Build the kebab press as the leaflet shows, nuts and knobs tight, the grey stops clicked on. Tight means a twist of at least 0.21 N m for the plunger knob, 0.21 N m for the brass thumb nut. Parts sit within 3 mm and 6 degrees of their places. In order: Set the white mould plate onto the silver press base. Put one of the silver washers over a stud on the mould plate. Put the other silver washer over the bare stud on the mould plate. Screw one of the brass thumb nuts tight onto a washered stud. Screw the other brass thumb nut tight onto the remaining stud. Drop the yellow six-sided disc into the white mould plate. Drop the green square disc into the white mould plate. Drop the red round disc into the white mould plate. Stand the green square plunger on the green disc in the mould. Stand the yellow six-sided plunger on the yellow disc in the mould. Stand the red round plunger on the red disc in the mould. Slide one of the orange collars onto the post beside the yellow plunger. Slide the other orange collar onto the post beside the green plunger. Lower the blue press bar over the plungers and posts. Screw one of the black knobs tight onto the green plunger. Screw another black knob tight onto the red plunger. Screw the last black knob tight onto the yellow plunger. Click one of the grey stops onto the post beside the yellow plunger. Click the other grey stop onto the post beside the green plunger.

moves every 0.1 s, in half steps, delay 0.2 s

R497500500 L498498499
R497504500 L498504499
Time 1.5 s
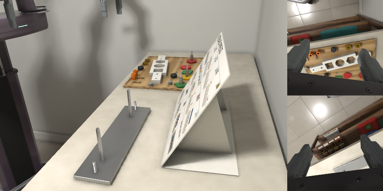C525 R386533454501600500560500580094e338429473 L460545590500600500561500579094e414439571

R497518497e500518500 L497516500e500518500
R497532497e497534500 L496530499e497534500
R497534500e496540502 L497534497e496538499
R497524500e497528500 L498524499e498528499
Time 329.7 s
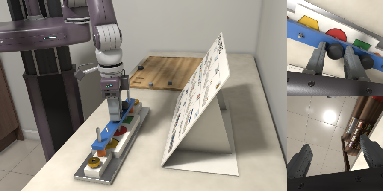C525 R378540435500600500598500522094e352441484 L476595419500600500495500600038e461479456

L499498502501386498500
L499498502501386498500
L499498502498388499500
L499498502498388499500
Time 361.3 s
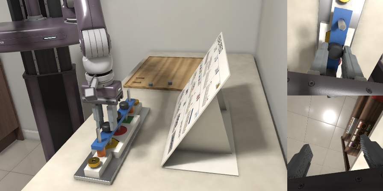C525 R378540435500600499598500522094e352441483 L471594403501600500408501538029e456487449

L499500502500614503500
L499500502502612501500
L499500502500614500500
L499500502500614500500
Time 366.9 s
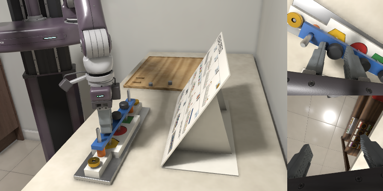C525 R378540435500600500598500522094e352441484 L470594403500600500483500599037e457486449

L500498500498386499500
L499498502500386500500
L499498502500388500500
L500498503500396500500
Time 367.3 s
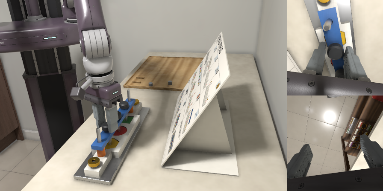C525 R378540435500600500598500522094e352441484 L471594402501600500416501555037e456487449

L499498504501432498500
hold
L499498502
L499498502498500499463
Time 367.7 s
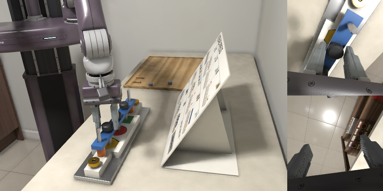C525 R378540435500600500598500522094e352441484 L471594403500600501400500497037e457487449

hold
L499498502
hold
L499498502500508500500
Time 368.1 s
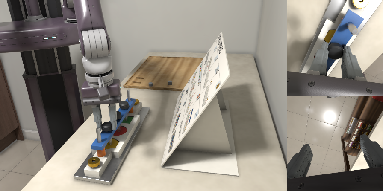C525 R378540435500600500598500522094e352441484 L470594403501600500400501497029e456487449

L499498502499546502500
L499500502499588502500
L499500502502608501500
L499500502502612501500
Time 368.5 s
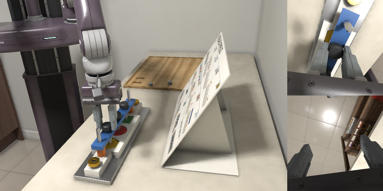C525 R378540435500600500598500522094e352441484 L471594403501600500402501519029e456487449

L499500502499614502500
L499500502499614502500
L499500502502614501500
L499500502502614501500
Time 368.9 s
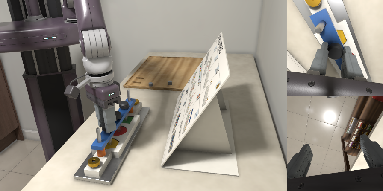C525 R378540435500600500598500522094e352441483 L471594403501600499447501585029e456487449

L499500502502614501500
L497500503500612500500
L497500503500612500500
L499500502502614501500
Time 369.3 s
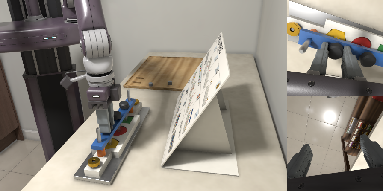C525 R378540435500600500598500522094e352441483 L471594402500600499526501597029e457487449

L499500502502614501500
L500500503500612500500
L499500504500614500500
L499500502500614500500
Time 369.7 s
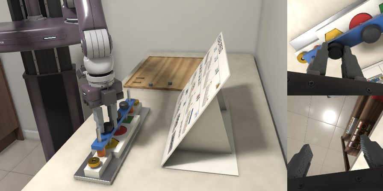C525 R378540435500600500598500522094e352441483 L470594402500600499588501547029e457487449

L499500502500612500500
L500500503500612500500
L500500503500614500500
L500500503500614500500
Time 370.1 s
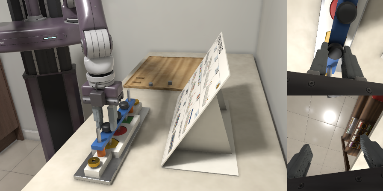C525 R378540435500600500598500522094e352441483 L470594402499600500595501468029e457487449

L499500502500614500500
L499500502500614500500
L500500503500612500500
L500500503500612500500
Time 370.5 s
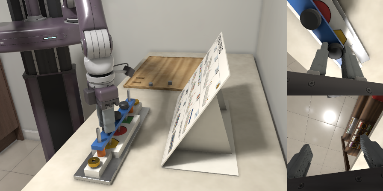C525 R378540435500600500598500522094e352441483 L470594402499600501540501408029e457487449

L500500503500614500500
L500500503500614500500
L500500503500614500500
L499500502500606500500
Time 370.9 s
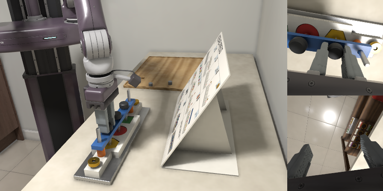C525 R378540435500600500598500522094e352441483 L470594403500600501460501408029e457487449

L499500502500568500500
hold
hold
hold
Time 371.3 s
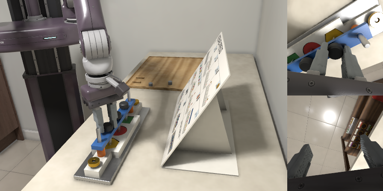C525 R378540435500600499598500522094e352441483 L470594403501600501415501447029e456487449

L500500503500500500510
L500500503500500500508
hold
hold
L499496502500474500500
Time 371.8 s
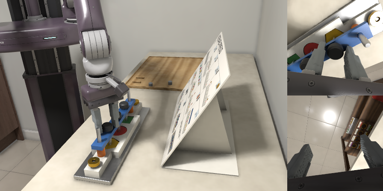C525 R378540435500600500598500522094e352441483 L471595403501600501415501448037e456487449

L499496502500432500500
L499498502500400500500
L499498502498388499500
L499498502498386499500
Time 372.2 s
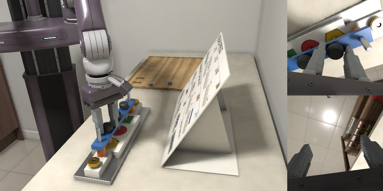C525 R378540435500600500598500522094e352441484 L470594403500600501428501430037e457487449

L499498502500386500500
L499498502500388500500
L499498502500388500500
L499498502500386500500
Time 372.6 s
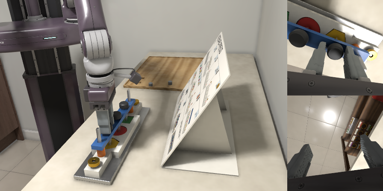C525 R378540435500600500598500522094e352441484 L470595403500600500502500400037e457487449

L499498502500386500500
L499498502501388498500
L499498502501388498500
L499498502500386500500
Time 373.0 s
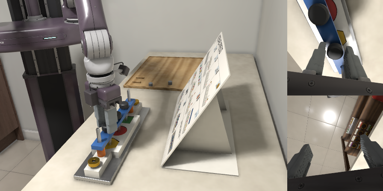C525 R378540435500600500598500522094e352441484 L470594402499600500575500434037e457487449

L500498503500386500500
L500498503500388500500
L499498502500388500500
L499498502500386500500
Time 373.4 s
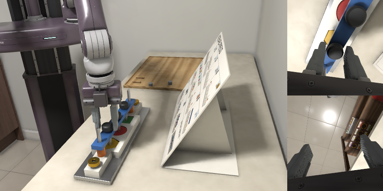C525 R378540435500600500598500522094e352441484 L470594402500600500600500509037e457487449

L499498502500386500500
L499498502498388499500
L499498502498388499500
L499498502500386500500
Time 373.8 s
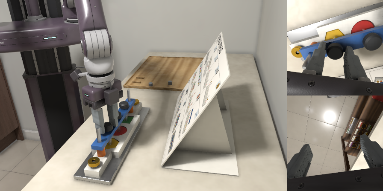C525 R378540435500600500598500522094e352441484 L470594402500600500561501579037e457487449

L500498503500386500500
L500498503501388498500
L499498502501388498500
L499498502500386500500
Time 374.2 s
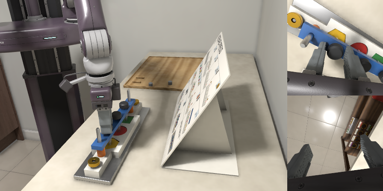C525 R378540435500600500598500522094e352441484 L471594403500600499483501599037e457487449

L499498502498386499500
L500498503498388499500
L500498503500388500500
L500498503500412500500
